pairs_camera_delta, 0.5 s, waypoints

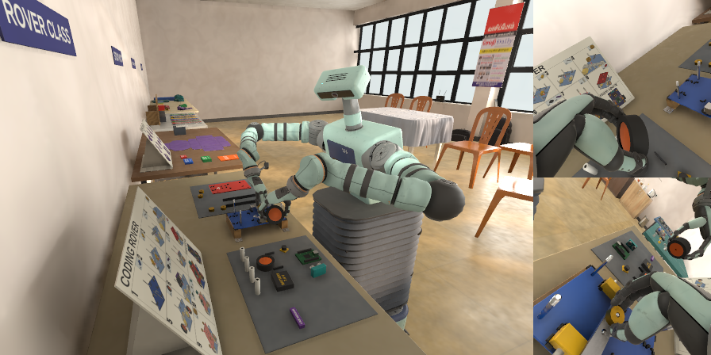R -21 108 1080, 2 94 35, 37 32 -87, 19, tips 5 23 103, 22 53 105, 6 58 106. L 25 109 834, -4 76 65, 99 -6 13, 50, tips 13 -8 105, 20 -70 105, 6 -70 106. Base. Camera 560, -1 -94 -35

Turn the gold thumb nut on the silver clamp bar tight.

R: position x=-2 y=-34 z=-13 rotation rx=+0.1 ry=-0.1 rz=+0.1 grip=+13 thumb thumb_x=+6 thumb_y=-7 thumb_z=+1 index index_x=-2 index_y=+10 index_z=+0 middle middle_x=-1 middle_y=+3 middle_z=+0 | L: position x=+0 y=-9 z=-3 rotation rx=+0.1 ry=+0.0 rz=+0.0 grip=-15 thumb thumb_x=+1 thumb_y=-15 thumb_z=-1 index index_x=-1 index_y=+8 index_z=+0 middle middle_x=+0 middle_y=+6 middle_z=-1 | base forward=+0 left=+0 turn_left=+0.0
